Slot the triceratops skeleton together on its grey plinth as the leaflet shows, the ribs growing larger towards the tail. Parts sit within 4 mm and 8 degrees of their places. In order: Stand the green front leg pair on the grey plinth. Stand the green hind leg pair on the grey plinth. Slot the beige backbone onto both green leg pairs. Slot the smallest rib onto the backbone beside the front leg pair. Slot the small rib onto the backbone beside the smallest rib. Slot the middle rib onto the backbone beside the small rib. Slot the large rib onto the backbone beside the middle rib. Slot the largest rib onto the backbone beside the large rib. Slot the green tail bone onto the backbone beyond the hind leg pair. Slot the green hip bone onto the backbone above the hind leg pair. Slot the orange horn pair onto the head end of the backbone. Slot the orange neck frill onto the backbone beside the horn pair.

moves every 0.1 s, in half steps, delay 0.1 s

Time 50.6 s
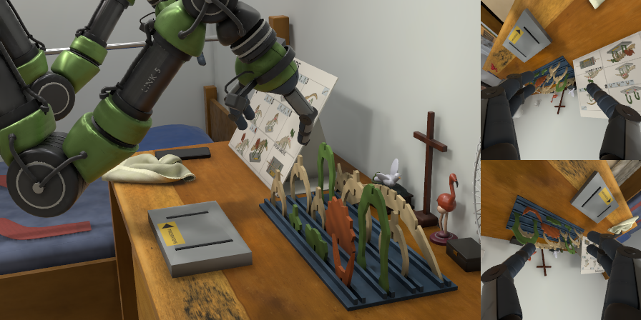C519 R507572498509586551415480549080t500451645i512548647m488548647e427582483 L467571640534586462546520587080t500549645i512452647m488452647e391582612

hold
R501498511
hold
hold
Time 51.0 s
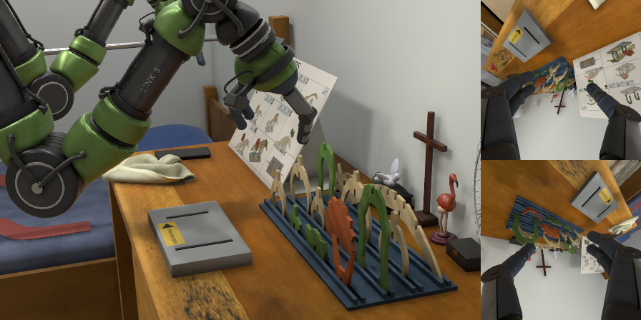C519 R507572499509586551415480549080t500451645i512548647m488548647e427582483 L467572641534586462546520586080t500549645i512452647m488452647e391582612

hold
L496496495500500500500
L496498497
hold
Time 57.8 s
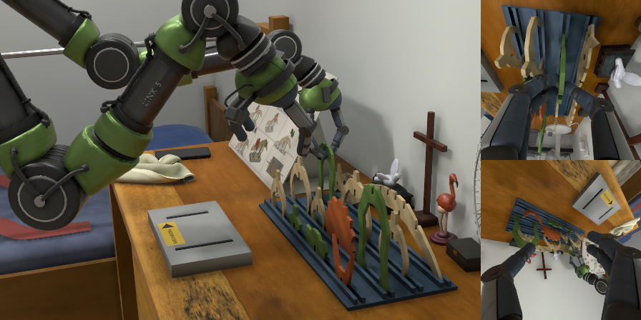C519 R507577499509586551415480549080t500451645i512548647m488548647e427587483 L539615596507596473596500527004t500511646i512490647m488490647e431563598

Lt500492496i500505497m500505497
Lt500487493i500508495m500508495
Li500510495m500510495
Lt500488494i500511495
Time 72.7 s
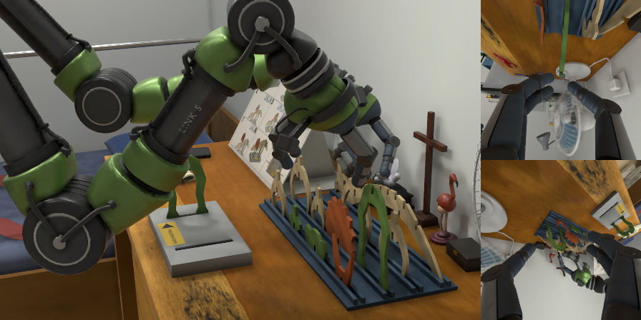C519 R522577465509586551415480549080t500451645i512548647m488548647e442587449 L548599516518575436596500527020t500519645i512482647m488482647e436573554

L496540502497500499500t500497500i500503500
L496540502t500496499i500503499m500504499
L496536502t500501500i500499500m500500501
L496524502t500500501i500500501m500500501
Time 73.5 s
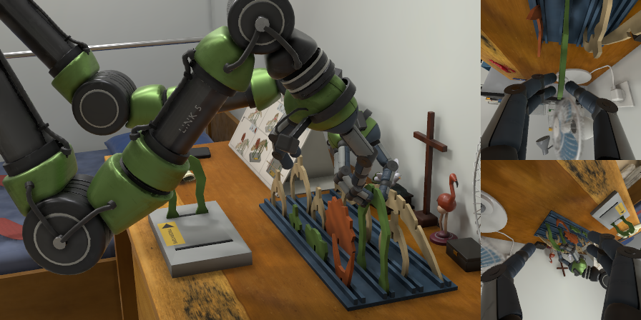C519 R522577465509586551415480549080t500451645i512548647m488548647e442587449 L548608516518574435596500527013t500515646i512485647m488486647e434574554

Lt500494500i500506500m500505500
Lt500495500i500506500m500506500
Lt500499500i500501500m500501500
Lt500495497i500504498m500504498
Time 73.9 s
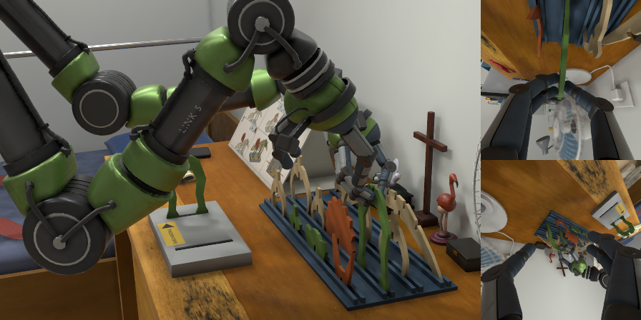C519 R522577465509586551415480549080t500451645i512548647m488548647e442587449 L548608516518574435596500527003t500511646i512491648m488490647e434574554

Lt500490494i500508496m500507496
Lt500487493i500510495m500510495
hold
Lt500488495
Li500510496
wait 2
L496482502
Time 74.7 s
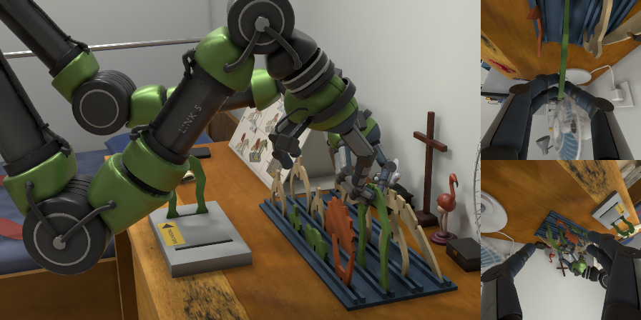C519 R522577465509586551415480549080t500451645i512548647m488548647e442587449 L548608516518574435596500527001t500509645i512491647m488491646e435574554

L496466502
L496442502
L495424503502498499500
L490400503502496499500
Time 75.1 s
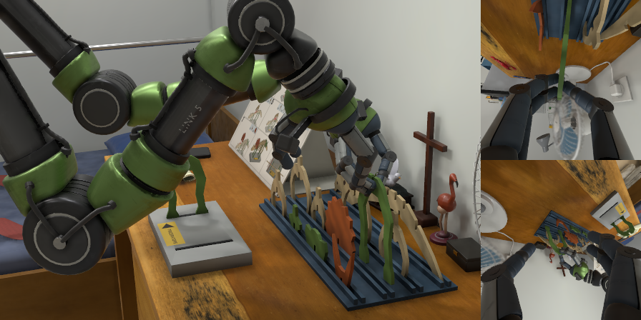C519 R522577465509586551415480549080t500451645i512548647m488548647e442587449 L548602516519574435596500528001t500509645i512491647m488491646e435573554

L482380504501490497500
L468370507499478494500
L452378510497464490500
L426420516497448488500
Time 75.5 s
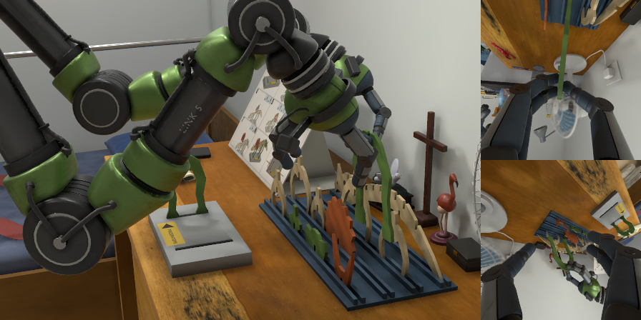C519 R522577465509586551415480549080t500451645i512548647m488548647e442587449 L544580517528574438592497538001t500509645i512491647m488491646e433575553

L404466522497436488500
L384510531498432492500
L372532539498432496500
L368542548496432502500
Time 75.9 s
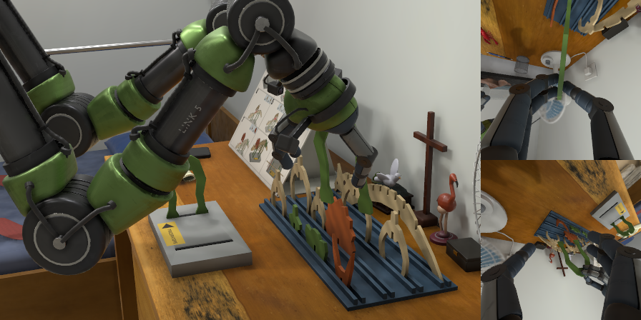C519 R522577465509586551415480549080t500451645i512548647m488548647e442587449 L530577521550571451575493566001t500509645i512491647m488491646e420583551

L368546553495434504500
L368544557495434507500
L369542561493434508500
L370542563491432509500
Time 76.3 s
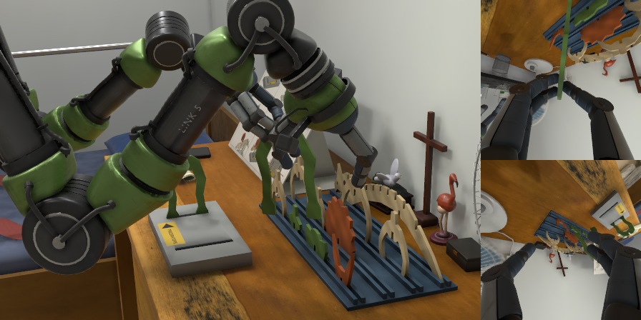C519 R522577465509586551415480549080t500451645i512548647m488548647e442587449 L509584530564571471544497590001t500509645i512491647m488491646e398591552

L371542564490430507500
L377546562492430506500
L386548557494434505500
L405550548495444504500
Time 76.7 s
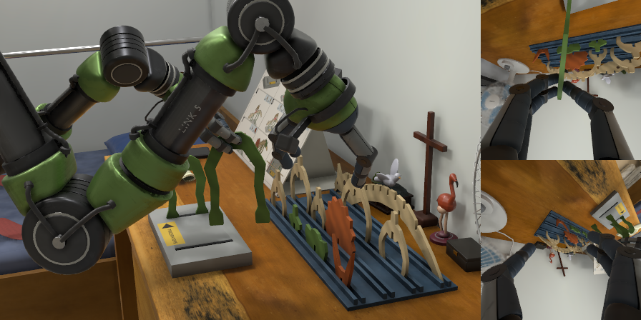C519 R522577465509586551415480549080t500451645i512548647m488548647e442587449 L488591541569572494505504600001t500509645i512491647m488491646e382593556

L427548537497456504500
L450548524500468504500
L467542514500480504500
L481530507t500489495i500511495
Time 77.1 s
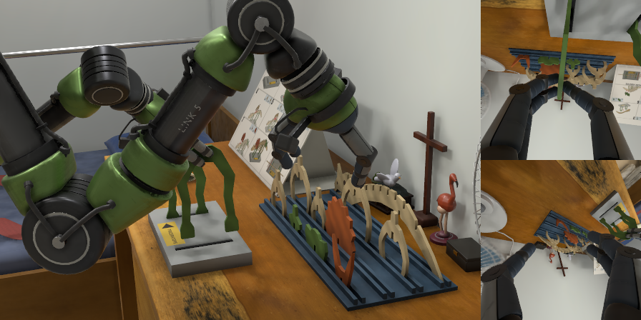C519 R522577465509586551415480549080t500451645i512548647m488548647e442587450 L476599547567573510480505598001t500509645i512491647m488491646e373593560

hold
L495504503500498500500
hold
hold
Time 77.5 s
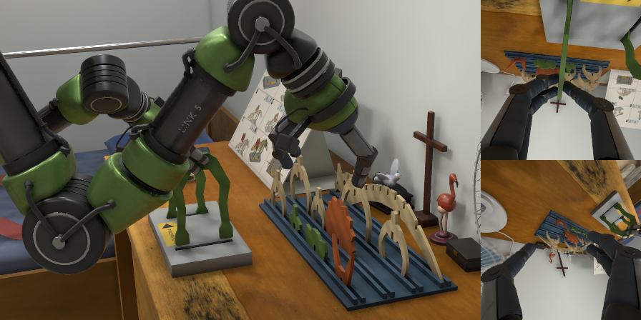C519 R522577465509586551415480549080t500451645i512548647m488548647e442587450 L474602548566574512477505597001t500509645i512491646m488491646e371593561

hold
hold
hold
L497500499
L499500498
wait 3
L498502501500502500500
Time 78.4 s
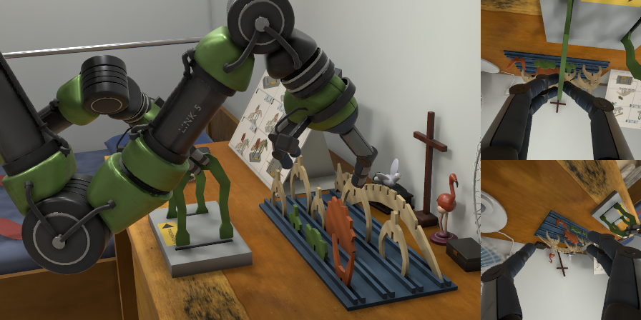C519 R522577465509586551415480549080t500451645i512548647m488548647e442587450 L475602547566574512477505597001t500509645i512491646m488491646e371593561

L498504501498502501500
L496510502
L496514502
L496516502
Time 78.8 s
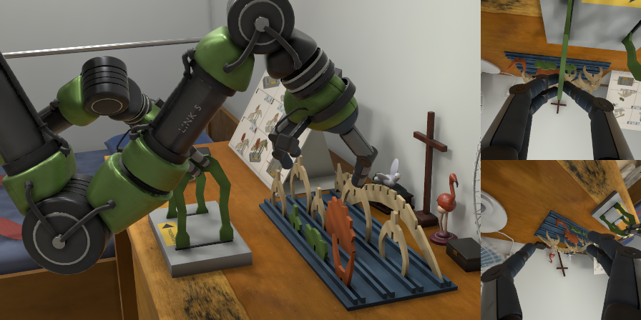C519 R522577465509586551415480549080t500451645i512548647m488548647e442587450 L475603547566574511478505597001t500509645i512491646m488491646e371593561

L498518501
L497520499
L498524501
L499522503
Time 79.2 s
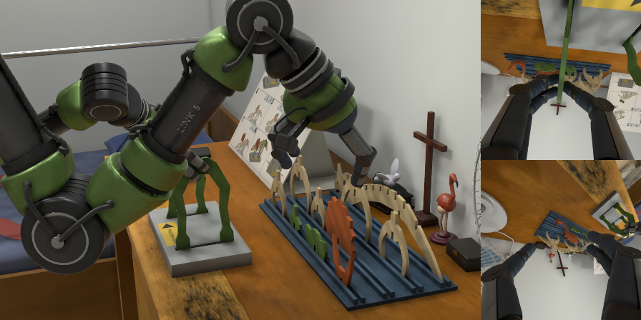C519 R522577465509586551415480549080t500451645i512548647m488548647e442587450 L474605547566574511477506597000t500509645i512492646m488491646e370593562

L498518501
Li500506497m500512495
Lt500491496i500504498
L496498500
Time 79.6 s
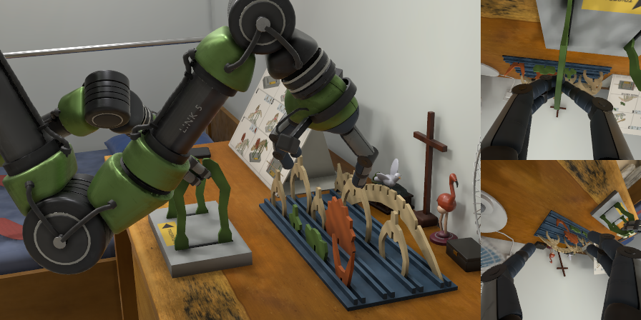C519 R522577465509586551415480549080t500451645i512548647m488548647e442587450 L475608547566574511478505597000t500507644i512497644m488491646e369593562

Lt500494498i500502500m500509497
L498494501t500498500i500500501m500500501
Lt500499500i500499501m500499501
hold
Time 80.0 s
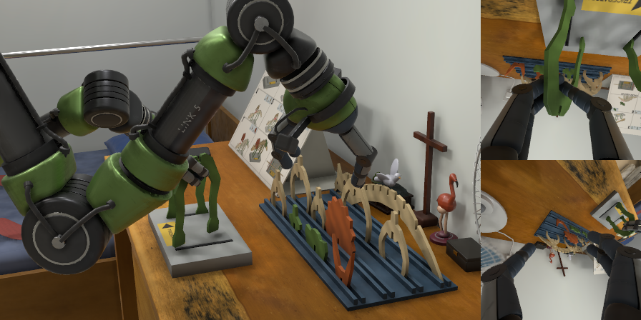C519 R522577465509586551415480549080t500451645i512548647m488548647e442587450 L475608547566574511477506597000t500505644i512496645m488496645e369593562

Li500501500m500501500
hold
Lt500498499
hold
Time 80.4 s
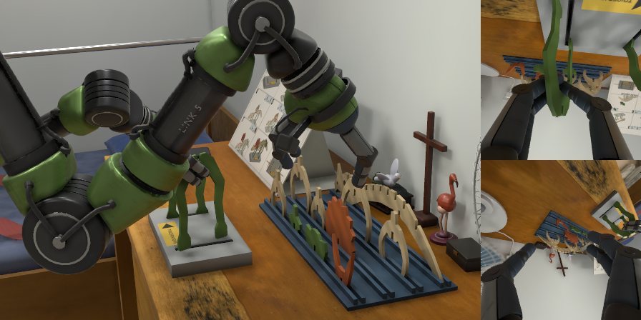C519 R522577465509586551415480549080t500451645i512548647m488548647e442587450 L475608547566574511477506597000t500505644i512496645m488495645e369593562

hold
L498500501500504500500
L498500501500506500500
L496498502500512500500
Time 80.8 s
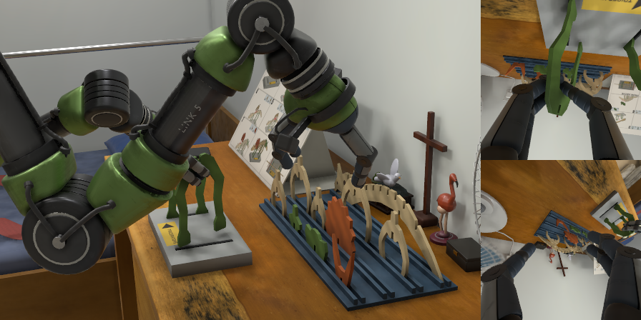C519 R522577465509586551415480549080t500451645i512548647m488548647e442587450 L475608547566574510479505598000t500505644i512496645m488495645e369593562

L496496502500518500500
L496496502499524498500
L497496504499528498500
L497498504499530498500
